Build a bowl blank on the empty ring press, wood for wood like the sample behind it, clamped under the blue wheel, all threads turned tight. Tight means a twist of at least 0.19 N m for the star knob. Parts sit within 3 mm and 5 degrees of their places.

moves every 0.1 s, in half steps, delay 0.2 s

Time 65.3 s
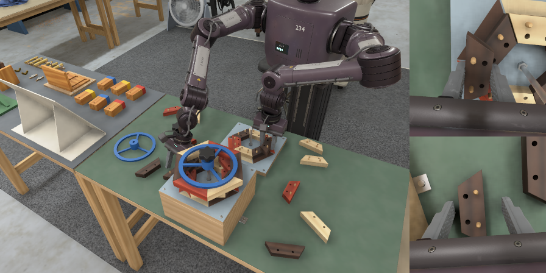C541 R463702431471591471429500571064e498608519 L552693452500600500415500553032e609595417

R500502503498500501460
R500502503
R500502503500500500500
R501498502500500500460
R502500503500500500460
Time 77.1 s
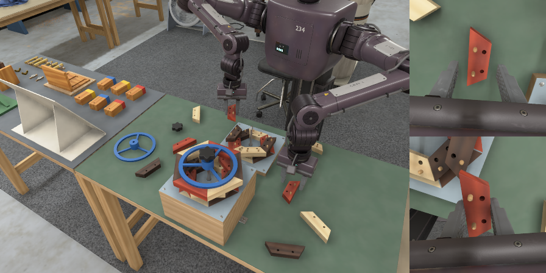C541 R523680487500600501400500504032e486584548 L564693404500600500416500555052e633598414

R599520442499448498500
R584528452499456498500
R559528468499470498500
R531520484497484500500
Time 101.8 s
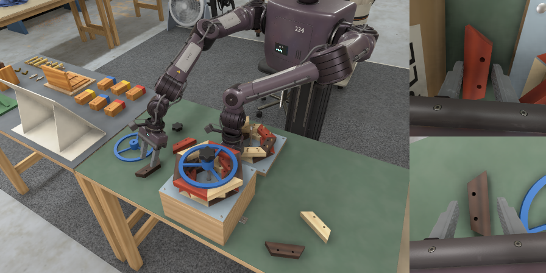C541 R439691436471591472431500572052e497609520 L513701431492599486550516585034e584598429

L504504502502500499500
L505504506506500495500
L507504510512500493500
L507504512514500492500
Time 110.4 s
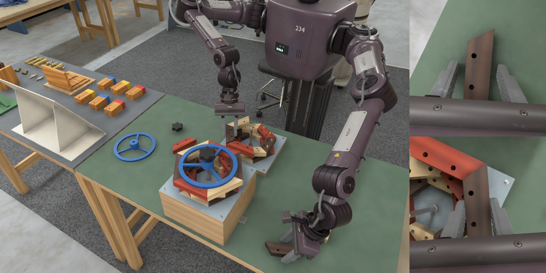C541 R517686461498591460400500504032e483594548 L547702352460591507517500599052e611614415

R501506504
hold
hold
R501506504500500500510 L501500504500498500460
R501506504500500500509 L501500504500498500460
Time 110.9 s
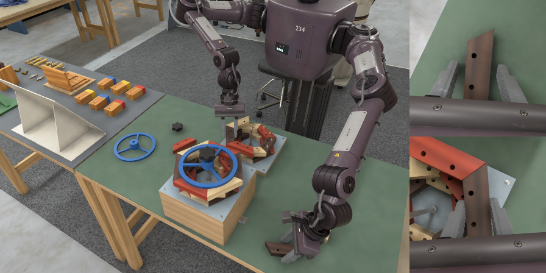C541 R517687461498591459400500504032e483595548 L547701352460591507517500599052e611614415

L501500504500500500460
hold
L502498506498500501460
L502498506498500501468
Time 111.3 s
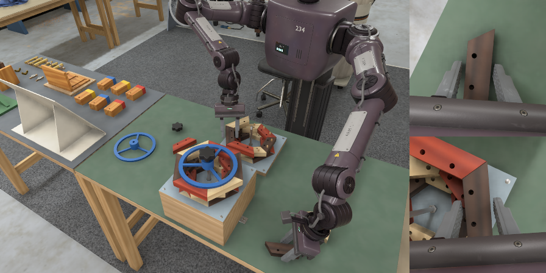C541 R517688461498591459400500504042e483595548 L547702352460591507516500599035e611615415

hold
hold
R500494503 L502494503
R500484503 L502484503
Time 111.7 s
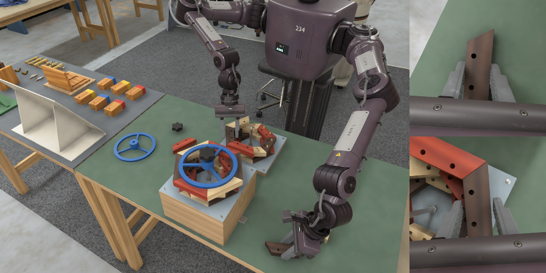C541 R517688461498591459400500504041e483595548 L547701352459591506516500599032e612614415

R500472503500500500511e505476504 L502460509500502500500
R500462503 L502428516500504500500
R491466504503506500500 L505412536500512500500
R473484508506514501500 L508418567502522499500e540448497
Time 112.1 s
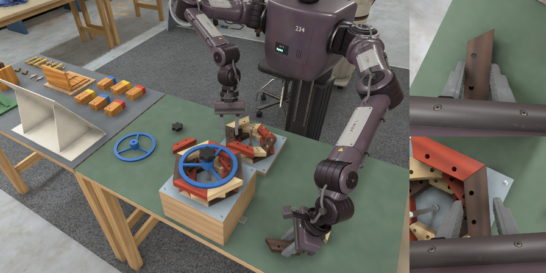C541 R516684461498591459400500504041e483592549 L547697352459591507517500599032e613611414

R450500510510526497500 L510442596500534497500e550456500
R424506515519540496500 L509472618502544499500
R404512520522552493500 L512492632502548499500
R397522520523558490500 L513500636500550500500
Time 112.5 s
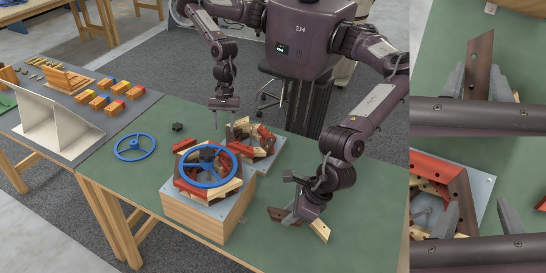C541 R508680462494594466402500519052e484590550 L549679368462591514537501593032e625599414

R396532521523558488500 L512502639500550500500
R397538520522558486500 L512502639502550499500
R406540518519554486500 L513502636502550499500
R422538516515544486500 L514504635502550499500
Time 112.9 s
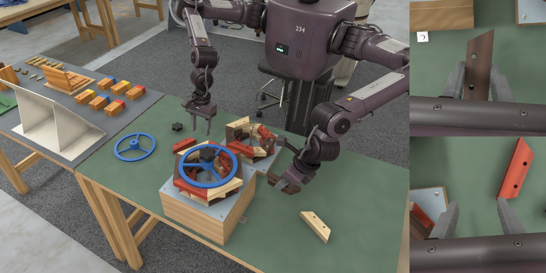C541 R485685466492599488420501560052e484592546 L551679398470592527568501573032e636596415

R446530511510532490500 L515504636502552499500
R470518507505518496500 L515502636502552499500
R486508505502508499500 L514500635502550499500e470480500
L515502632502550499500e458478501
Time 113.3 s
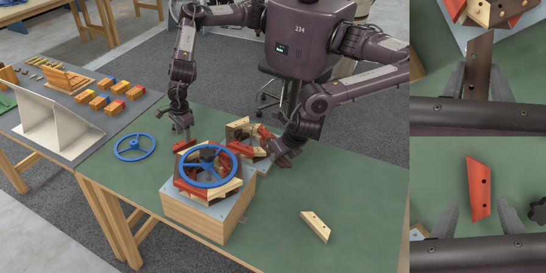C541 R470692468500600500441500581052e486599538 L554679427483592536591500542032e638594415

L513508620502546499500e453484501
L512514602503538500500e451492502
L507518572501526502500
L504518542500514500500
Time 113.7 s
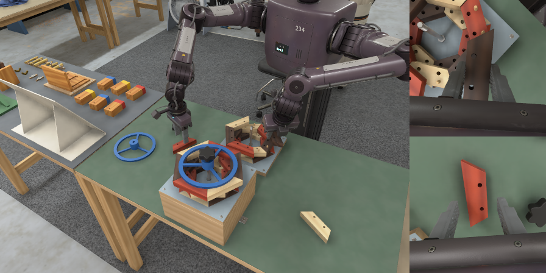C541 R469693469500600500443500582052e486600537 L557680454497592540600500507032e630591415

L504512519500506500500
hold
hold
L501502502500500500500
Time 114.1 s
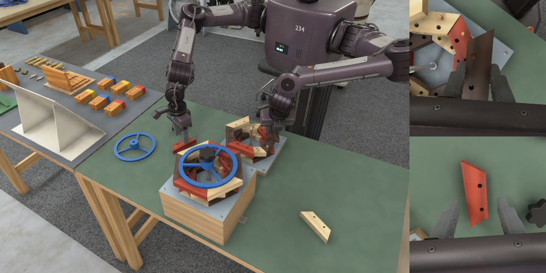C541 R469693469500600500443500582052e486600537 L557683462501592540600500497032e624591415

hold
hold
L500500500
L500502497
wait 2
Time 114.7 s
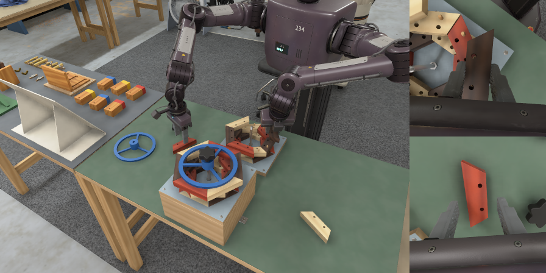C541 R469693469500600500443500582052e486600537 L557683462501591540600500497032e624591415

hold
R502524503 L501506502
R504546502 L504510502
R504548502 L504512502
R501538502 L501514502
